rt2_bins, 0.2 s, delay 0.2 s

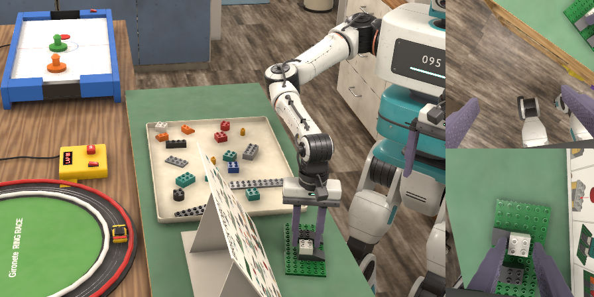R 551 -83 55, 0 0 -100, 55 -84 0, 41. L 414 151 253, 0 0 -100, 0 -100 0, 128. Base. Camera 1664 483 1042, -69 -51 -51, -60 80 2

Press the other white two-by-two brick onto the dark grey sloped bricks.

0 114 95 133 128 127 127 179 128 128 128 128 128 128 0 128 128 128
